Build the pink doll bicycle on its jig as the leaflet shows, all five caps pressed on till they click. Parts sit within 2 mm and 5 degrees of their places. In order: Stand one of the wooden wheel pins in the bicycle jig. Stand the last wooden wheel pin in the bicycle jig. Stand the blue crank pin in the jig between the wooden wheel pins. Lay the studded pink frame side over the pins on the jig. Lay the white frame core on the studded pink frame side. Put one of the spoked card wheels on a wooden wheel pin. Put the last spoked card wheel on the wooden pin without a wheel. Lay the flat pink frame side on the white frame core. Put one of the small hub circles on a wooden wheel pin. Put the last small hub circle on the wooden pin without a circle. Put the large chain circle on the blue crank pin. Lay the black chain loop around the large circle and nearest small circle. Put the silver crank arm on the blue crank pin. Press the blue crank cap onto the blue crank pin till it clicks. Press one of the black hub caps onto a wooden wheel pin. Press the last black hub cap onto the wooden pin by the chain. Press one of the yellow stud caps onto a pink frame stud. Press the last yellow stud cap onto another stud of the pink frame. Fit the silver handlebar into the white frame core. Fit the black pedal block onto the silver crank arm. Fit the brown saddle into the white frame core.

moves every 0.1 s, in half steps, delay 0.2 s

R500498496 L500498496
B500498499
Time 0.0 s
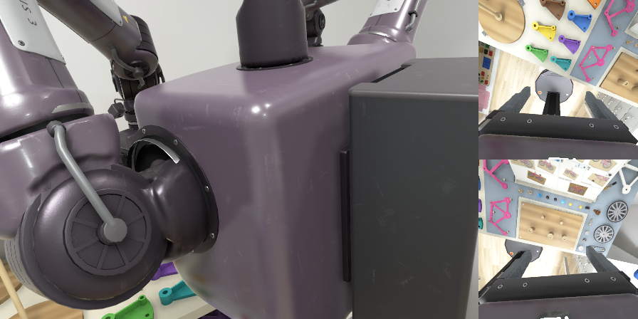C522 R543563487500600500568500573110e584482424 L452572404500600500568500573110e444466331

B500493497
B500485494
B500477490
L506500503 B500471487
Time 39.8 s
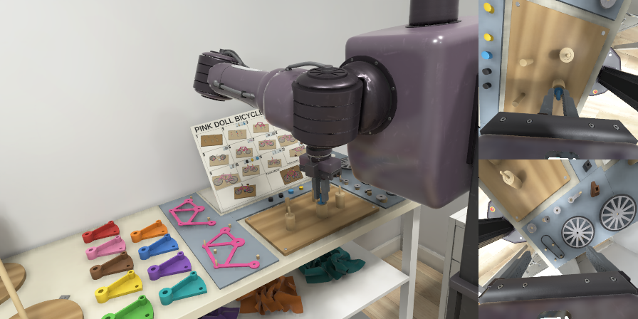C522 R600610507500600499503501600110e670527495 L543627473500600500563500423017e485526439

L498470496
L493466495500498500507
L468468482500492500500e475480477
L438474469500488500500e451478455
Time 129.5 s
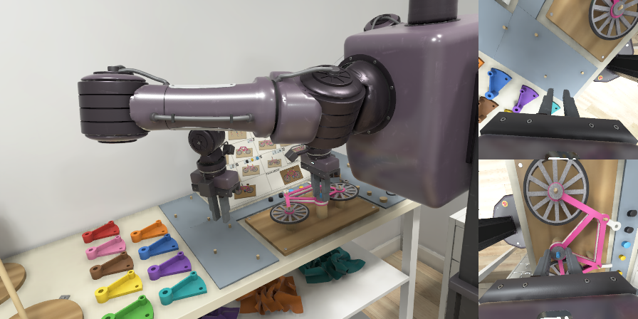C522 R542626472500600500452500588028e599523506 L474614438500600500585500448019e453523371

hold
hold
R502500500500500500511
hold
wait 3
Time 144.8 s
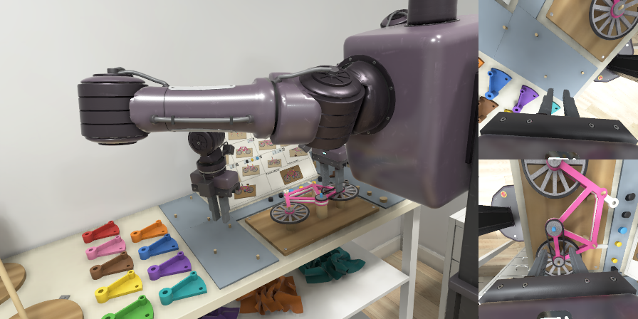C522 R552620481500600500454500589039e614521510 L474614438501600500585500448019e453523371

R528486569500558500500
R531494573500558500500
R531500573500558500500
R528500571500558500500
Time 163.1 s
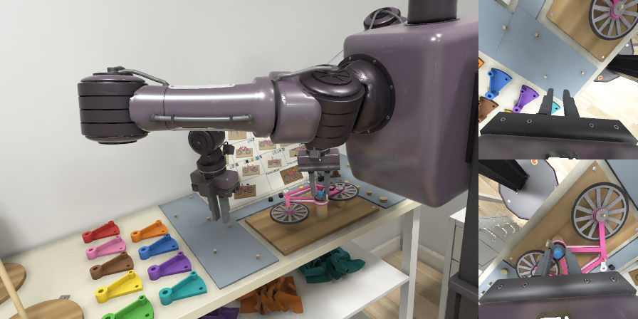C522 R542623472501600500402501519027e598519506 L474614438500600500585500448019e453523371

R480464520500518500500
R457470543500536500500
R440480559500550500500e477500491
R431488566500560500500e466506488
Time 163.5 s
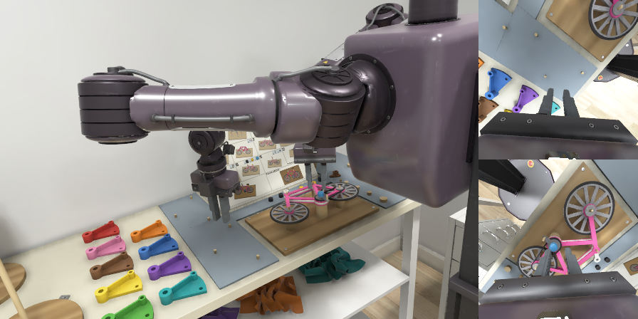C522 R537616477500600500406501533027e598517505 L474614438500600500585500448019e453523371

R429502569502564500500e456518485
R431516568502562502500
R433530566502560502500
R437544564502554500500
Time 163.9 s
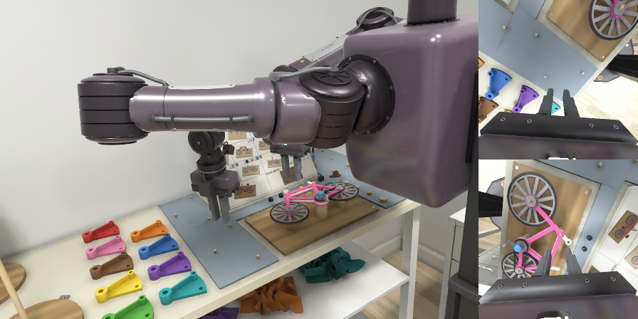C522 R521617492501600500431501572027e589520502 L474614438500600500585500448019e453523371

R446560555500534500500
R457570543
R475564527502500502500
R493550511
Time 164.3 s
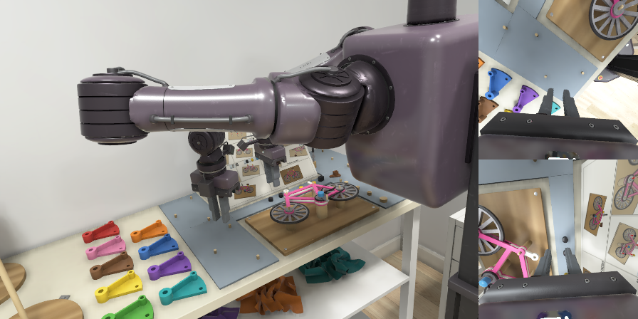C522 R508629504501600499453502588027e577532495 L474614438500600500585500448019e453523371

R502530502
hold
hold
hold
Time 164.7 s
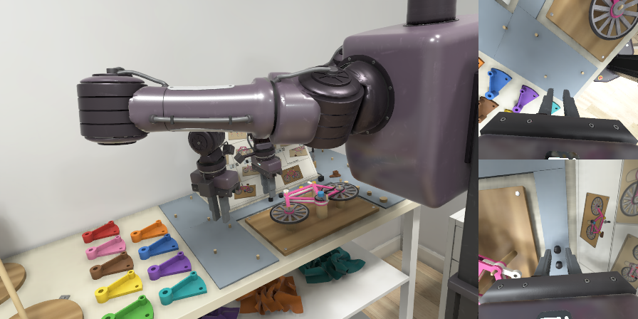C522 R507636506501600500452500588027e574537493 L474614438500600500585500448019e453523371

R504510498
R504520496
R504522496
R504516498
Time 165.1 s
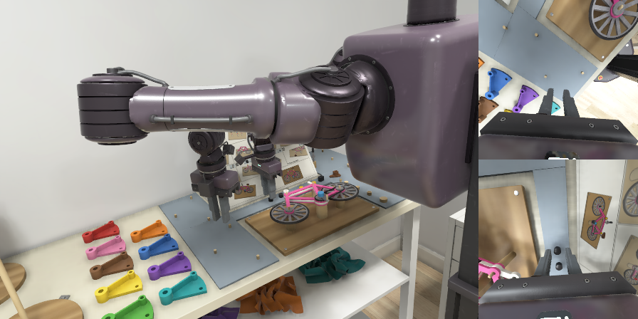C522 R507639506500600500452500588027e574538493 L474614438500600500585500448019e453523371

R504510498
R504502500
hold
R504496500500500502473
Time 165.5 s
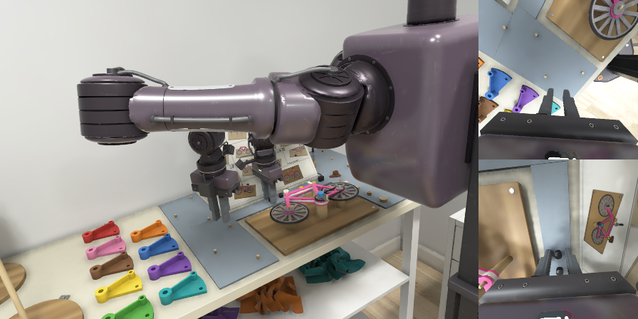C522 R507642506501600500452500588027e573540492 L474614438500600500585500448019e453523371

hold
hold
hold
hold
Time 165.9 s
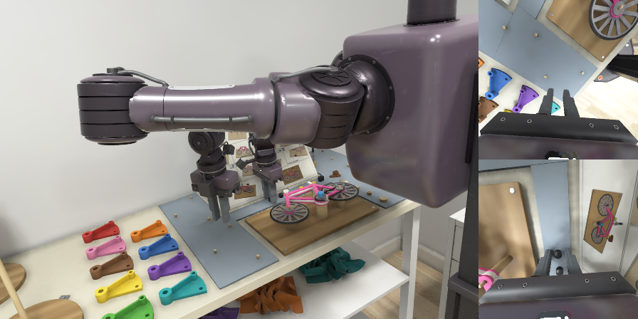C522 R507641506500600500452500588027e574540493 L474614438500600500585500448019e453523371

hold
hold
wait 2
R504490498
R504482498
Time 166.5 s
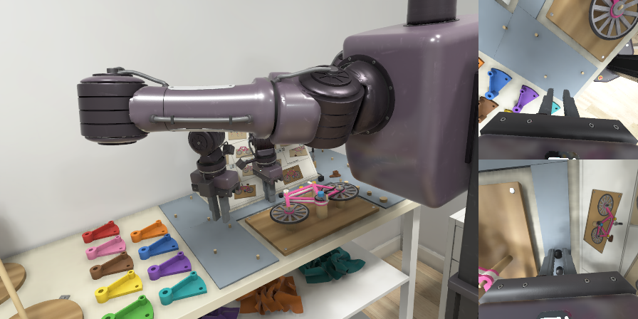C522 R507641506500600500452500588015e574540493 L474614438500600500585500448019e453523371

R504474500
R504472500
R502482498
hold
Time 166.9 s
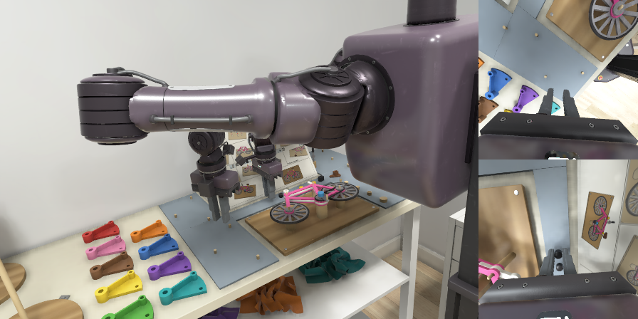C522 R507636506500600500452500588015e575537494 L474614438500600500585500448019e453523371

hold
R504498500
hold
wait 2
R504498498
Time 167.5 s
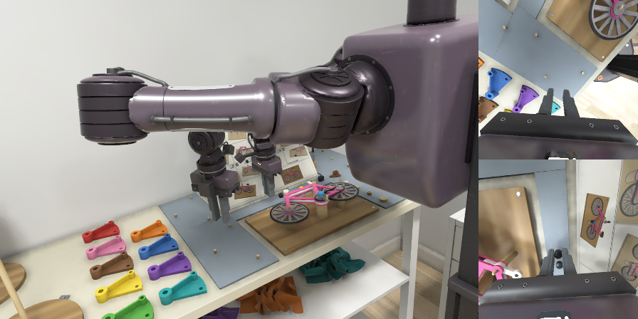C522 R507636505500600500452500588015e575536494 L474614438500600500585500448019e453523371

hold
hold
R504498500
Re491496495
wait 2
R507474493
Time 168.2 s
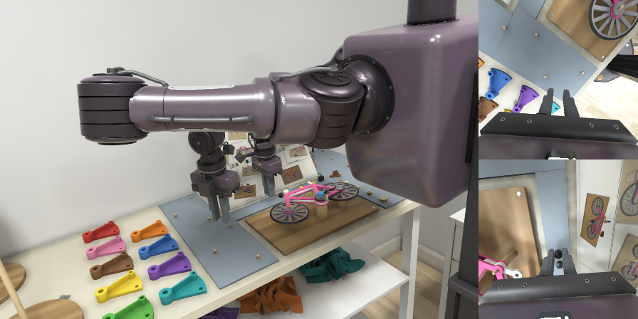C522 R507636506500600500452500588015e575535494 L474614438500600500585500448019e453523371

R511448487
R520434467
R534432444
R540442429
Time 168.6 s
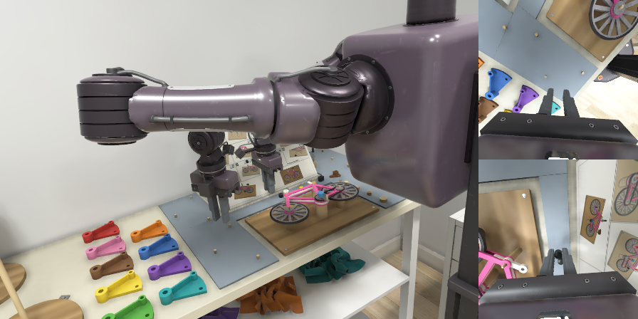C522 R508628503500600500452499588015e579530497 L474614438501600500585500448019e453523371

R541456417e521460508
R536470407e506462497
R527480402e495478493
R512492398e478494484
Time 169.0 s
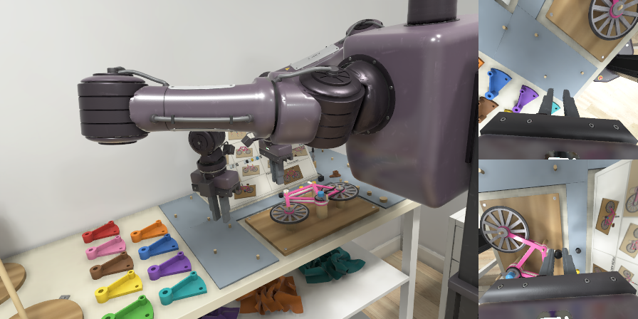C522 R516617487499600501452499588015e585521499 L474614438500600500585500448019e453523371

R503504403e463490472
R499512422e463494472
R500516446e474504481
R503516471e485510490
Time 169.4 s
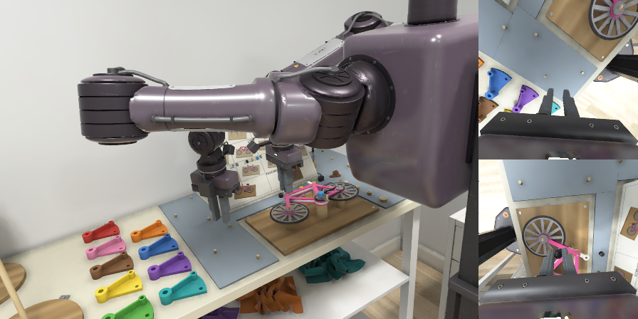C522 R518616466500600501452499588015e579518495 L474614438500600500585500448019e453523371

R505512491e491510495
R504508500e496508498
R502504500e496508498
R502502498500500500500
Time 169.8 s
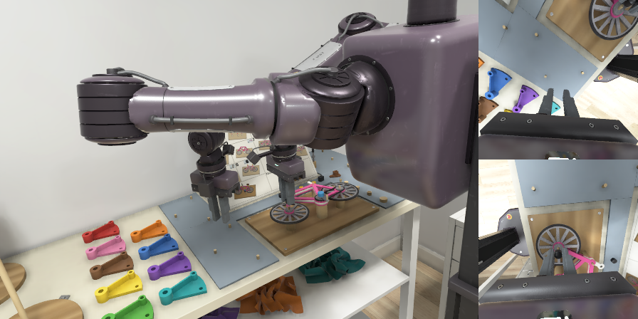C522 R518620460500600500452500588015e577520494 L474614438500600500585500448019e453523371

hold
hold
hold
hold
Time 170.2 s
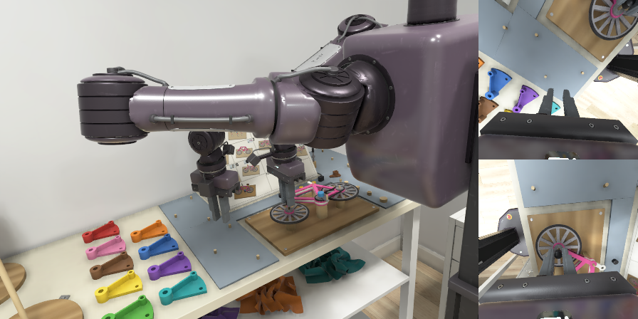C522 R517620460500600500452500588015e577521494 L474614438500600500585500448019e453523371

R502500502
R502502502
R502506500
R502508500
R504510500
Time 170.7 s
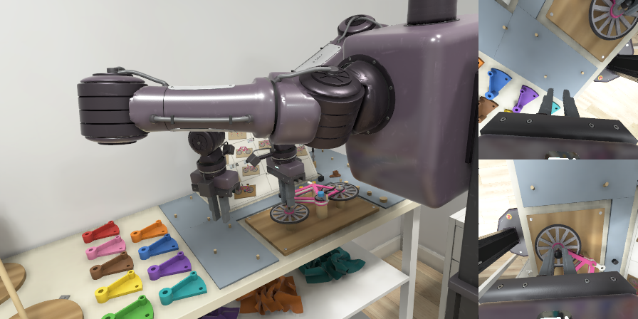C522 R517621461500600500452500588015e576521494 L474614438500600500585500448019e453523371

R504510500
R504508498
R502504500
R502502500
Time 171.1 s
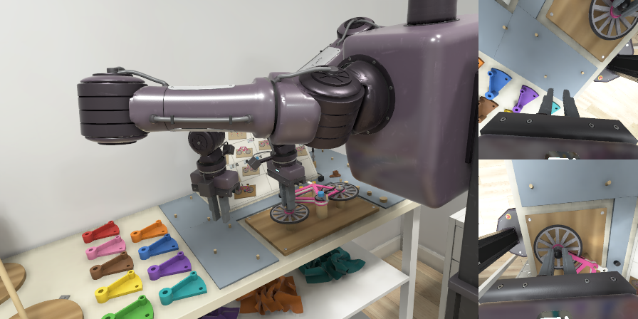C522 R518623461500600500452500588015e576523494 L474614438500600500585500448019e453523371

hold
hold
hold
hold
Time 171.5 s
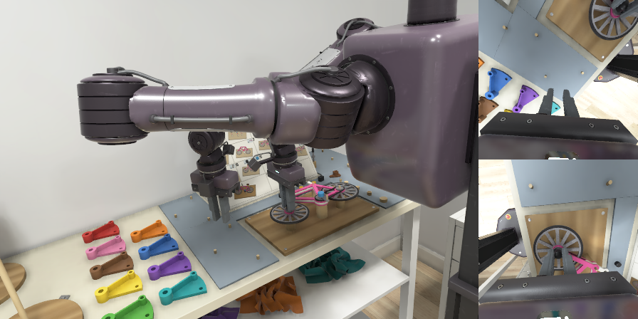C522 R517624461500600500452500588015e576523494 L474614438500600500585500448019e453523371

hold
R502500500
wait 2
R502504500
R502508500
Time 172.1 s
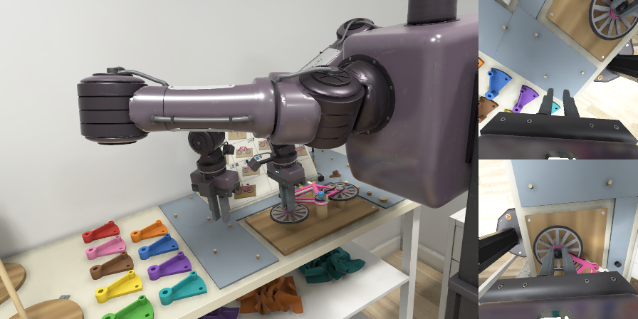C522 R517624461500600500452500588015e576523494 L474614438500600500585500448019e453523371

R504510500
R504512502
hold
hold
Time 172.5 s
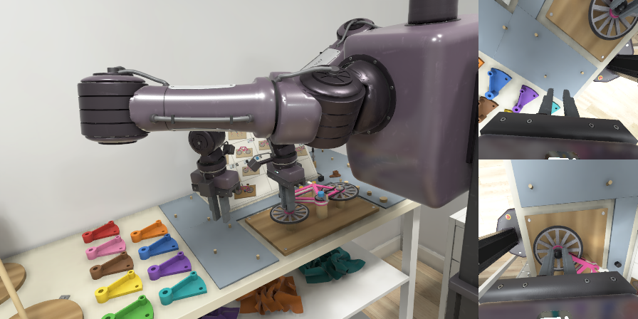C522 R517624461500600500452500588015e576523494 L474614438500600500585500448019e453523371

R504504500
R504498500
R502498502
hold
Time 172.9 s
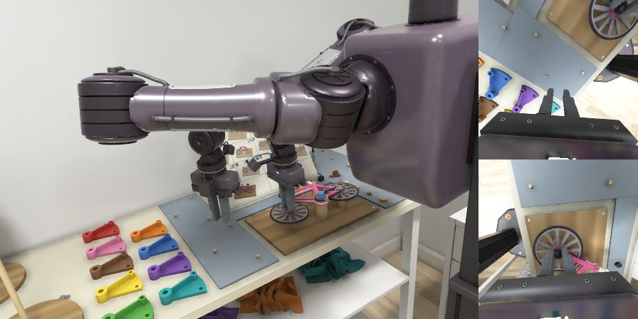C522 R517624460500600500452500588015e576523494 L474614438500600500585500448019e453523371

hold
hold
R502498500500500500510
hold
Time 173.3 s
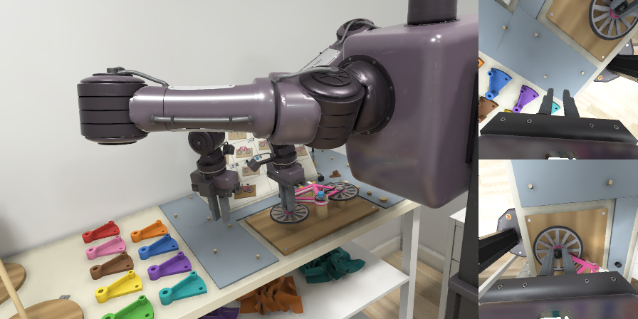C522 R517624461500600500452500588015e576523494 L474614438500600500585500448019e453523371

hold
hold
R504496500
R504482500
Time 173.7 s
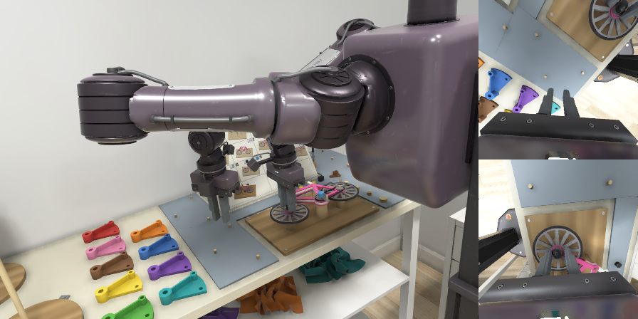C522 R517624461500600500452501588025e576523494 L474614438500600500585500448019e453523371

R502468504500500500503
R502466532
R501470564
R500478589e528478515
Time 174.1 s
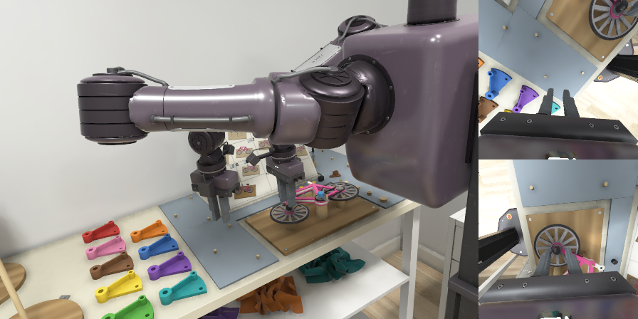C522 R517619464500600500452500588028e578520495 L474614438500600500585500448019e453523371

R500490601
R498502603
R500514601
R501530599
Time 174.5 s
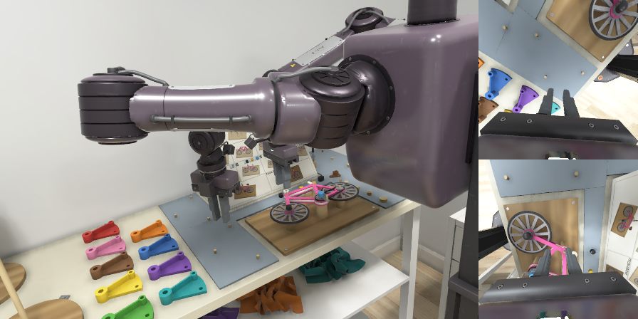C522 R516617485501600499452501588028e584518498 L474614438500600500585500448019e453523371

R501542595502500502500
R501556580
R501564564e479540492
R502560538
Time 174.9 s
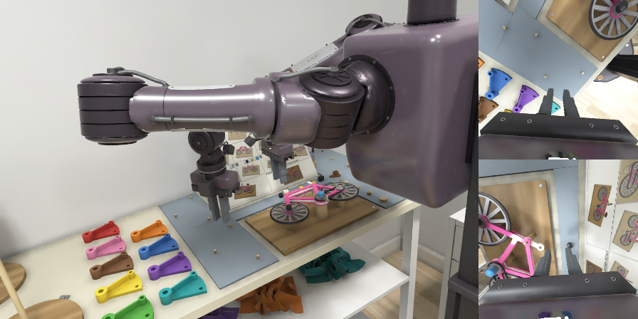C522 R516626506500600500452501588028e584524499 L474614438500600500585500448019e453523371

R502546514
R502526502
hold
hold
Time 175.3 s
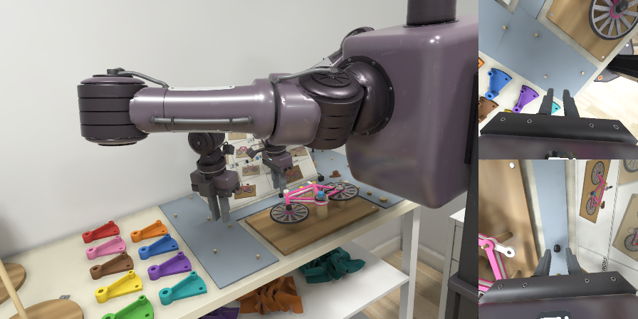C522 R516636511500600500452500588028e581530498 L474614438500600500585500448019e453523371

hold
R504508498
R503520494
R504522496
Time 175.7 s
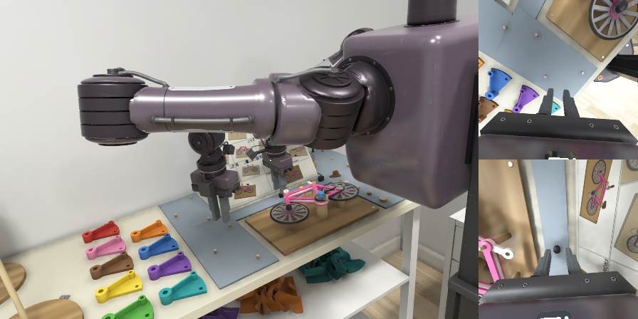C522 R516637511500600500452500588028e581531498 L474614438500600500585500448019e453523371

R504518498
R504510500
hold
R502498500
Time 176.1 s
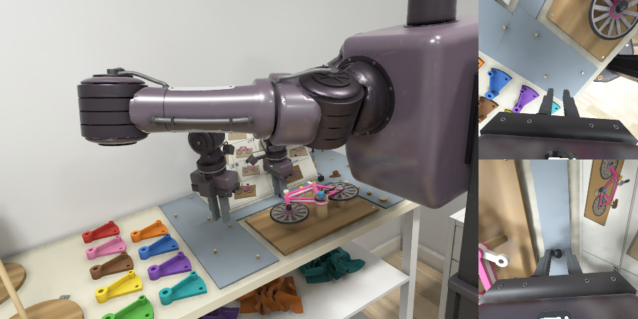C522 R516641510500600500452500588028e580533498 L474614438500600500585500448019e453523371

R502498498500500500472
hold
hold
hold
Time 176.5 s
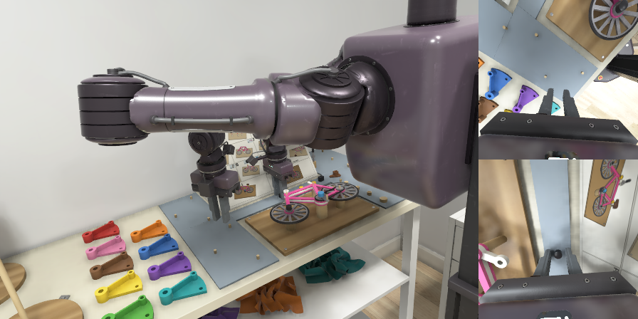C522 R516641510500600500452500588028e580534498 L474614438500600500585500448019e453523371

hold
hold
R504496500
R504490500
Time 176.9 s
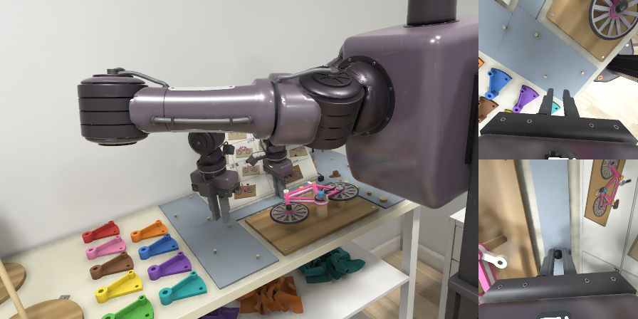C522 R516641510500600500452500588015e580534498 L474614438500600500585500448019e453523371

R502482500
R502474498
R504472498
R504482500
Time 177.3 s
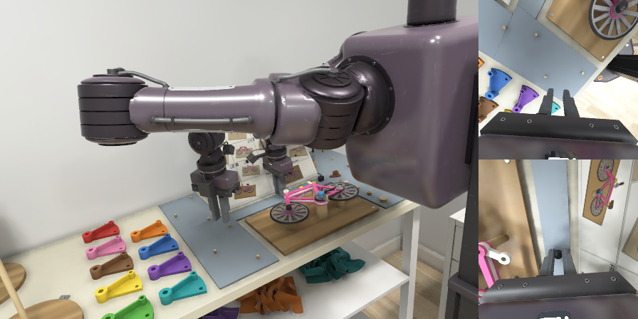C522 R516638510500600500452500588015e581531498 L474614438500600500585500448019e453523371

hold
hold
hold
R507472495
R515444490
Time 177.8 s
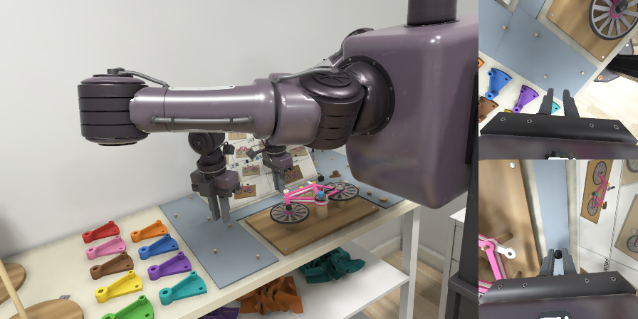C522 R516636511500600500452500588015e581530498 L474614438500600500585500448019e453523371

R536428478e536450516
R558428461e557442522
R575436451
R584452446
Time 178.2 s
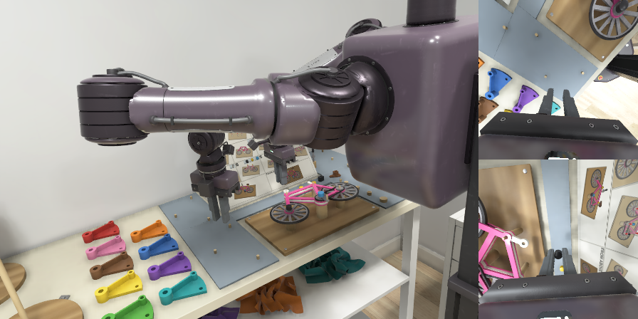C522 R521624507500600501452499588015e591519502 L474614438501600500585500448019e453523371

R588468442
R592482439
R592498439e564492513
R588510442e551500508
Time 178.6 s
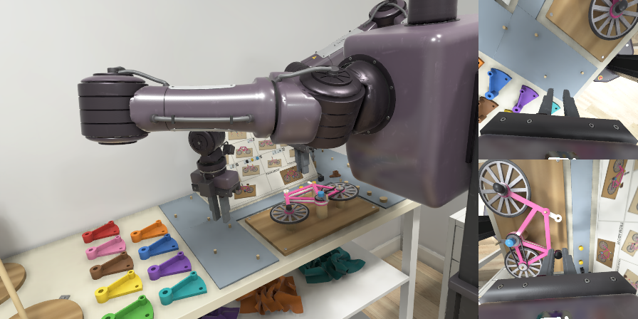C522 R539615495500600501452499588015e608514507 L474614438500600500585500448019e453523371

R573518453e537506506
R553522468
R526518483
R509514493
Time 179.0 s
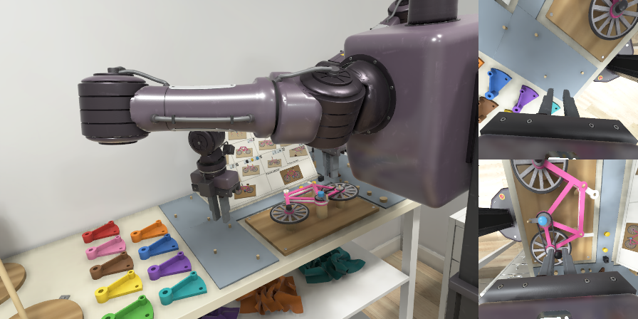C522 R556617484500600501452499588015e617514509 L474614438500600500585500448019e453523371

R504510498
hold
R502500500
hold
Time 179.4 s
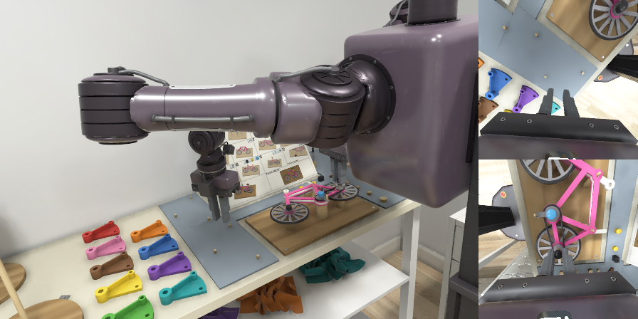C522 R558620483500600500452500588015e617516509 L474614438501600500585500448019e453523371

hold
R502500500
R502502500
R502504500
R502506500
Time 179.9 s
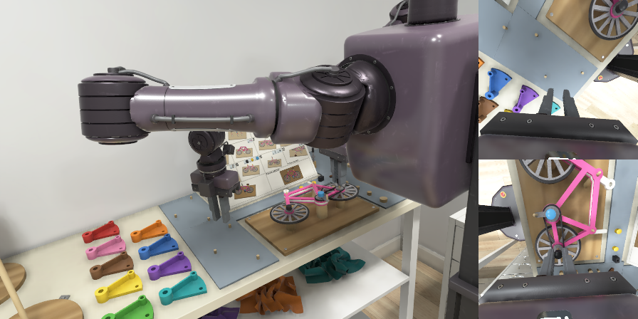C522 R558620483500600500452500588015e617516509 L474614438500600500585500448019e453523371

R502508500
R502510498
R502510498
R504510500
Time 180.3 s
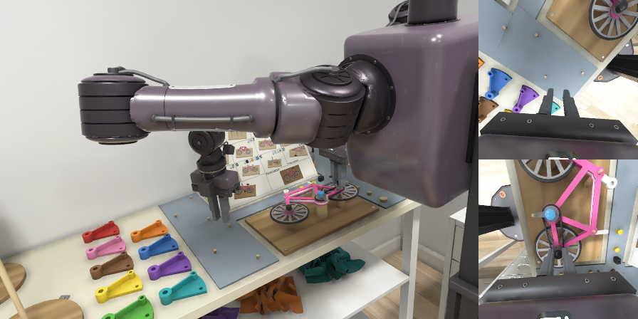C522 R558622483500600500452500588015e616517509 L474614438500600500585500448019e453523371

R504506500
hold
hold
R502502500
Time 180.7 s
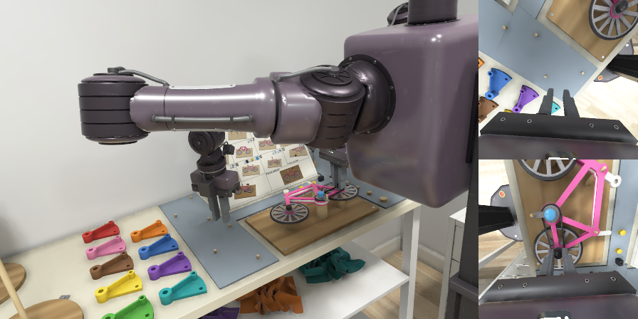C522 R558624483500600500452500588015e616518509 L474614438500600500585500448019e453523371

R502506500
R502508500
R502510500
hold
hold
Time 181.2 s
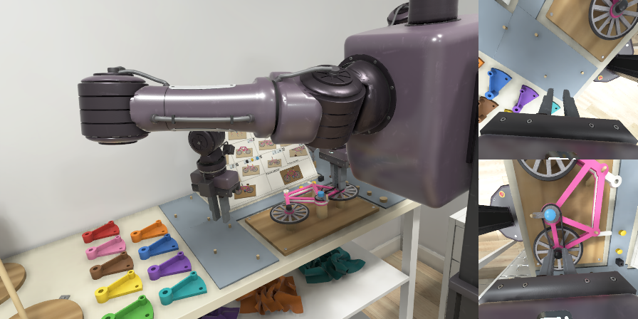C522 R558624483500600500452500588015e616518509 L474614438500600500585500448019e453523371

R504502500
R504498500
R502496502
hold
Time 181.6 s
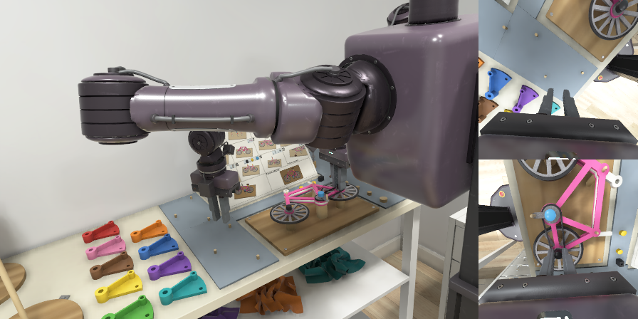C522 R558624483500600500452500588015e616518509 L474614438501600500585500448019e453523371

hold
R502498500500500500510
hold
hold
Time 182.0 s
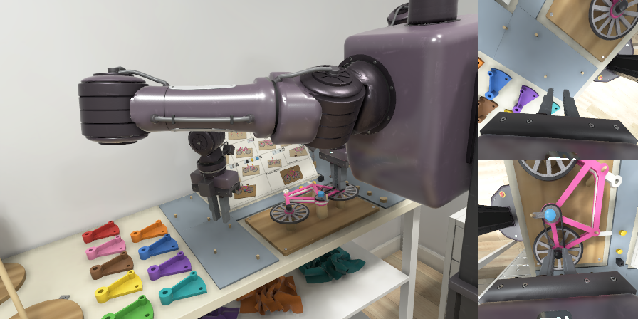C522 R558624483501600500452501588015e616518509 L474614438500600500585500448019e453523371

hold
hold
hold
R504496498
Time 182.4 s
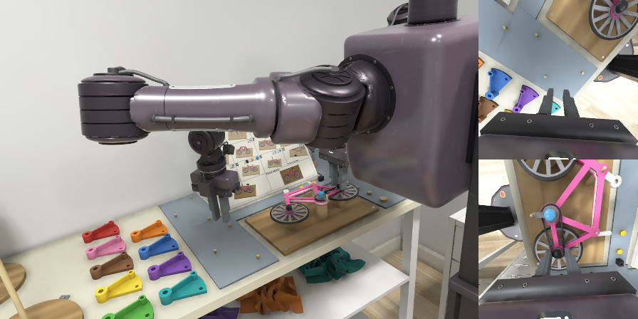C522 R558624483501600500452501588025e616518509 L474614438500600500585500448019e453523371

R504482498
R500468504
R485464526
R468470552e493480495
